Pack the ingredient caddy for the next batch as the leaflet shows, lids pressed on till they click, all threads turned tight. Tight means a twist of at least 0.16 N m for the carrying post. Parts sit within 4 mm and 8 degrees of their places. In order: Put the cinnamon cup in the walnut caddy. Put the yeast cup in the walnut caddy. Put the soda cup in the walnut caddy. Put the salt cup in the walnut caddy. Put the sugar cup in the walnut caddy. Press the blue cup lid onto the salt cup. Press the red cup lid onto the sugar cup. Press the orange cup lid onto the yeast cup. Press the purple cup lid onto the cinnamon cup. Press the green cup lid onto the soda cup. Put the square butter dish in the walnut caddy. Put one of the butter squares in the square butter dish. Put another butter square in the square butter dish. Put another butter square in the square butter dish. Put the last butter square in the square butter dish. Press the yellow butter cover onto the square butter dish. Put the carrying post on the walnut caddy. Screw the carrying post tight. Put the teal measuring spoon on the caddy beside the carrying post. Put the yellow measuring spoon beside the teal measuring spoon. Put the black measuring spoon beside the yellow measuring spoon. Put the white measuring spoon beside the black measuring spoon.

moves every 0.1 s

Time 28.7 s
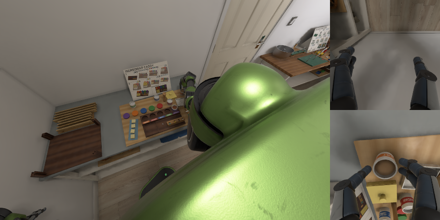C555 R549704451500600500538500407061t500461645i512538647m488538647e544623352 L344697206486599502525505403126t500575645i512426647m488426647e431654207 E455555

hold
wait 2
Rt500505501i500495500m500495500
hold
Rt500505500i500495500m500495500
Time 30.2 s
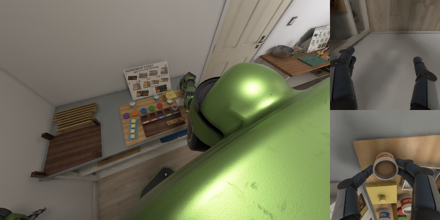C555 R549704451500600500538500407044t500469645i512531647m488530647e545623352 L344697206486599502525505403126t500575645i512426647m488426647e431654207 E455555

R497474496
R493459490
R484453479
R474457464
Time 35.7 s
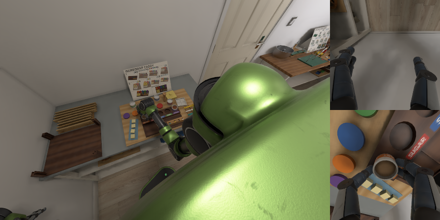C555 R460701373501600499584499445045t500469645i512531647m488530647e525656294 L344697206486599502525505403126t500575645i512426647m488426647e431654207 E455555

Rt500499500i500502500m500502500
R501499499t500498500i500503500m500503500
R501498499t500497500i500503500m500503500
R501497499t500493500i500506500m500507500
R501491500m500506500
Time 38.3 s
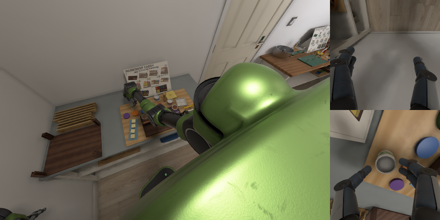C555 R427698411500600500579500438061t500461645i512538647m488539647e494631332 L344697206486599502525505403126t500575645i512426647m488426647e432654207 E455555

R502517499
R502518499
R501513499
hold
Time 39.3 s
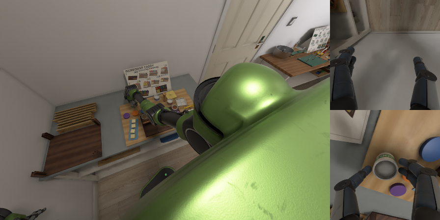C555 R427704411500600500579500438058t500462645i512537647m488537647e494629333 L344697206486599502525505403126t500575645i512426647m488426647e432654207 E455555

Rt500505500i500495500m500495500
Rt500505500i500494500m500495500
Rt500505500i500494500m500495500
Rt500505500i500494500m500494500
Rt500499500i500499500m500494500
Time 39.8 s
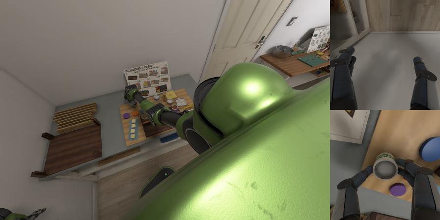C555 R427704411500600500579500438047t500467646i512531647m488531647e494629333 L344697206486599502525505403126t500575645i512426647m488426647e432654207 E455555

Rt500506499i500495499m500496499
Rt500513497i500490498m500492498
Rt500519495i500486497m500488497
R501498500t500517495i500487496m500488497
R502492499t500517495i500485496m500486496
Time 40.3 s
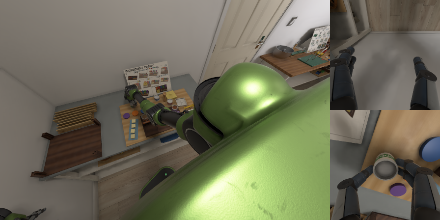C555 R427704410500600500579500438044t500469645i512530647m488530647e494629333 L344697206486599502525505403126t500575645i512426647m488426647e432654207 E455555

R504485499
R516478496500499500500
R530475493
R547479489500498500500
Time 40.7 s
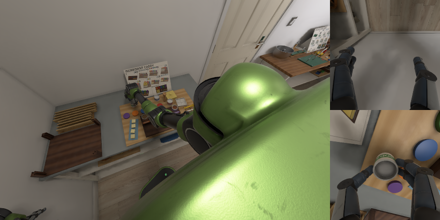C555 R431699410500600500579500439044t500469645i512530647m488530647e498634330 L344697206486599502525505403126t500575645i512426647m488426647e432654207 E455555

R558485486500498500500
R565491484
R567495484499498500500
R567496484499498500500
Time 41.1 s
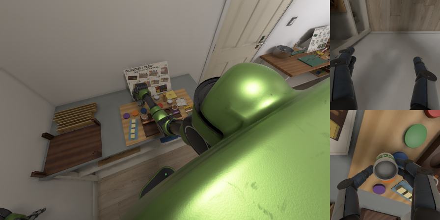C555 R450695405500600501580501440044t500469645i512530647m488530647e510644321 L344697206486599502525505403126t500575645i512426647m488426647e432654207 E455555

R567497484
R567497483500498499500
R567497483500498499500
R568496483500498499500
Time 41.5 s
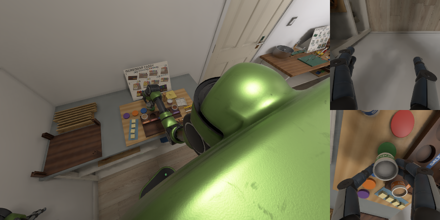C555 R471694400500600501581501442044t500469645i512530647m488530647e521651311 L344697206486599502525505403126t500575645i512426647m488426647e431654207 E455555

R568496484499498500500
R567496484499498500500
R566497484499498500500
R563498485500498499500
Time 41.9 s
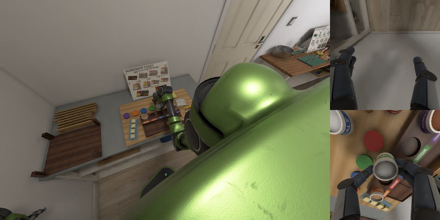C555 R493693395499600500583501444044t500469645i512530647m488530647e529654303 L344697206486599502525505403126t500575645i512426647m488426647e431654207 E455555

R557499486500498499500
R542502490
R527506493
hold
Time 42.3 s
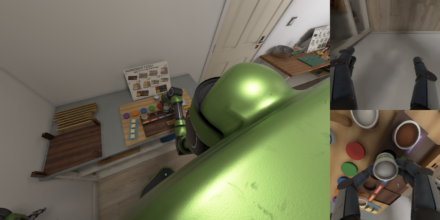C555 R508694392500600501584500445044t500469645i512530647m488530647e533656298 L344697206486599502525505403126t500575645i512426647m488426647e431654207 E455555

R506504498
hold
hold
hold
R501500499
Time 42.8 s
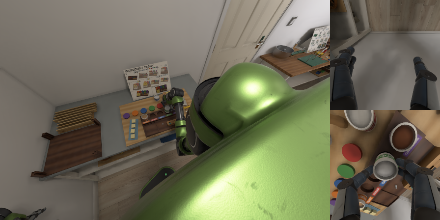C555 R509695392500600500584500445044t500469645i512530647m488530647e533656297 L344697206486599502525505403126t500575645i512426647m488426647e431654207 E455555

R501502499500500499500
R500504499
R500505499
R500506499
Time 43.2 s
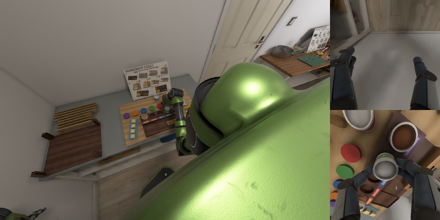C555 R509696392501600500584499445044t500469645i512530647m488530647e533656297 L344697206486599502525505403126t500575645i512426647m488426647e431654207 E455555

R501507499
R501512499
R501516500
R501513500
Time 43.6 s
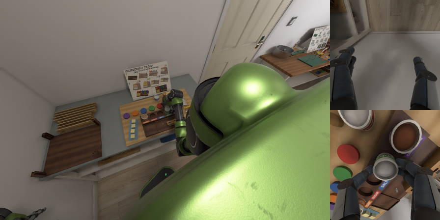C555 R509700392501600500584499445044t500469645i512530647m488530647e533656297 L344697206486599502525505403126t500575645i512426647m488426647e431654207 E455555

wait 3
Rt500512498i500489498m500490498
Rt500504499i500496499m500496499
Rt500499500i500501500m500501500
R500499499t500498500i500502500m500502500
Rt500497500i500503500m500503500
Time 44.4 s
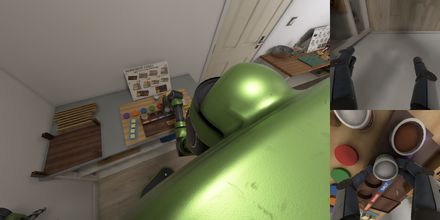C555 R509702392501600500584499445049t500467645i512532647m488532647e533656297 L344697206486599502525505403126t500575645i512426647m488426647e431654207 E455555

R500497499t500496500i500504500m500504500
R501491499t500494500i500506500m500506500
R501482500500501500500
R500467502500505500500
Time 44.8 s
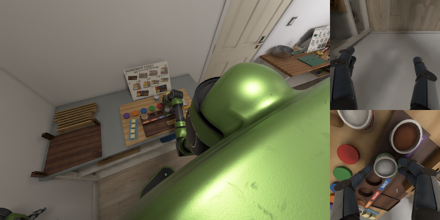C555 R509698392501600500583499445060t500461645i512538647m488538647e533656297 L344697206486599502525505403126t500575645i512426647m488426647e431654207 E455555

R497455506500510500500
R488454518500515500500
R479463532500519501500
R470484547500522501500
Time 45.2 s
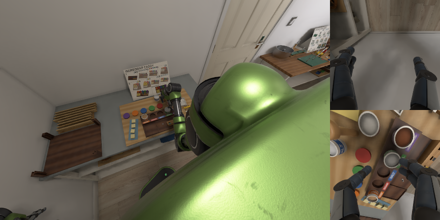C555 R505685398501600500573499432061t500461645i512538647m488538647e531655303 L344697206486599502525505403126t500575645i512426647m488426647e431654207 E455555

R463502557500523501500
R460516563500520501500
R458522564501514501500
R460524561
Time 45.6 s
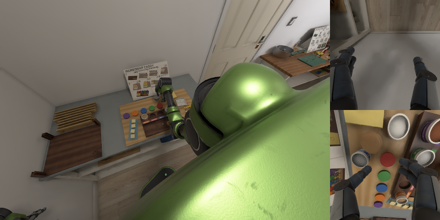C555 R493690418500600499557499418061t500461645i512539647m488538647e525649319 L344697206486599502525505403126t500575645i512426647m488426647e431654207 E455555

R464524555
R474521540501501500500
R484518525
R493512512
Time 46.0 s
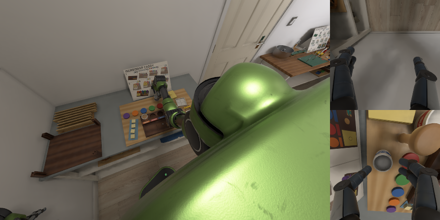C555 R484697431500600499556499417061t500461645i512539647m488538647e519639333 L344697206486599502525505403126t500575645i512426647m488426647e432654206 E455555

hold
hold
hold
hold
R501506499
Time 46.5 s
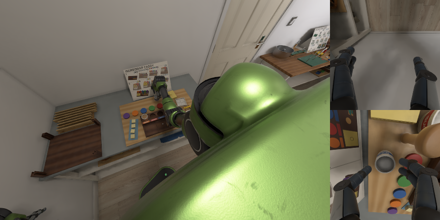C555 R484698432500600500556500417061t500461645i512539647m488538647e519639334 L344697206486599502525505403126t500575645i512426647m488426647e431654207 E455555

R501512498
R501517498
R501518498
R501513499
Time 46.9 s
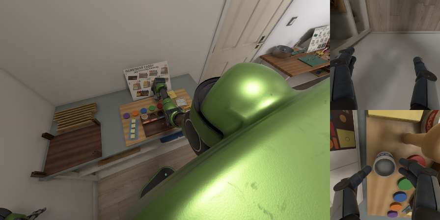C555 R484702431500600500556500417061t500461645i512539647m488538647e519639334 L344697206486599502525505403126t500575645i512426647m488426647e431654207 E455555

hold
hold
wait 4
R500499498
hold
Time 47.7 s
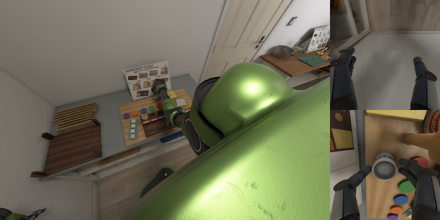C555 R484704431500600500556500417061t500461645i512539647m488538647e519638334 L344697206486599502525505403126t500575645i512426647m488426647e431654207 E455555

hold
R500499499
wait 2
Rt500505501i500495500m500495500
hold
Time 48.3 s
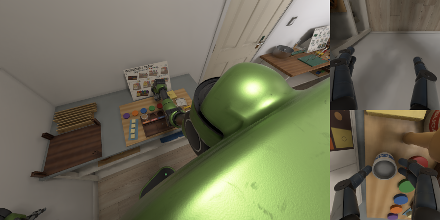C555 R484704431500600500556500417057t500463646i512536647m488536647e519639334 L344697206486599502525505403126t500575645i512426647m488426647e431654207 E455555

Rt500505500i500495500m500495500
Rt500505500i500495500m500495500
Rt500501500i500495500m500495500
Ri500494500m500495500
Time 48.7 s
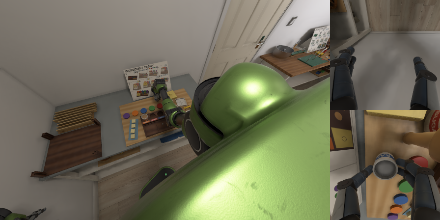C555 R484704431500600500556500417048t500466646i512531647m488531647e519638334 L344697206486599502525505403126t500575645i512426647m488426647e431654207 E455555

Ri500499500m500495500
Rt500508498i500496499m500497499
Rt500515496i500492498m500493498
Rt500519495i500488497m500489497
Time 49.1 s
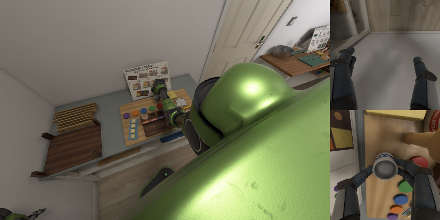C555 R484704431500600500556500417045t500468645i512530647m488530647e519639334 L344697206486599502525505403126t500575645i512426647m488426647e431654207 E455555

R501495499i500487497m500488497
R501487498i500486497m500487497
R503479488
R506474471500498500500
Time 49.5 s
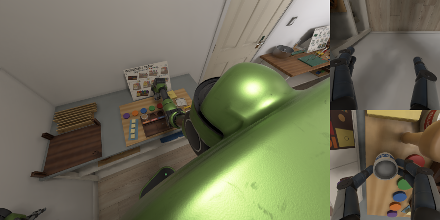C555 R484700430500600500556500417044t500469645i512530647m488530647e519639333 L344697206486599502525505403126t500575645i512426647m488426647e431654206 E455555

R510476452500497500500
R513481437500497500500
R515487429500497500500
R516491425500496500500
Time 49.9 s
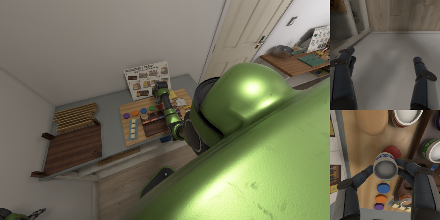C555 R488695411500600501559501419044t500469645i512530647m488530647e523649317 L344697206486599502525505403126t500575645i512426647m488426647e431654207 E455555

R516493426499496500500
R515495429499496500500
R513498440
R509503457
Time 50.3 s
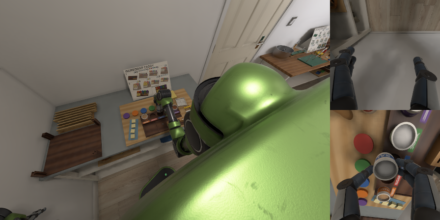C555 R492693390500600501562501422044t500469645i512530647m488530647e529656297 L344697206486599502525505403126t500575645i512426647m488426647e431654207 E455555

R506506475499499500500
hold
hold
hold
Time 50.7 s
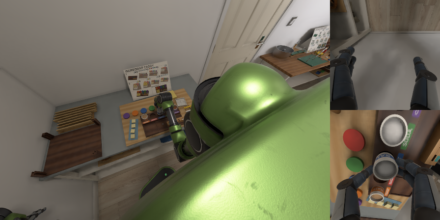C555 R493695385500600500563500422044t500469645i512530647m488530647e531657291 L344697206486599502525505403126t500575645i512426647m488426647e431654207 E455555

hold
hold
R500500499499500499500
R499502499499500498500
R499504499498500498500
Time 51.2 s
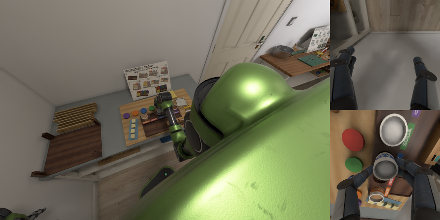C555 R493695385501600499563499422044t500469645i512530647m488530647e531657292 L344697206486599502525505403126t500575645i512426647m488426647e431654207 E455555

R500506499499500498500
R500506499
R501507499
R501511499
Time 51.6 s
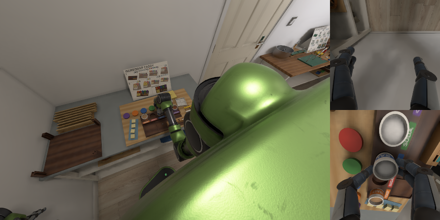C555 R493698385502600498562497422044t500469645i512530647m488530647e531657292 L344697206486599502525505403126t500575645i512426647m488426647e431654207 E455555

R501515500
R501513500
hold
hold
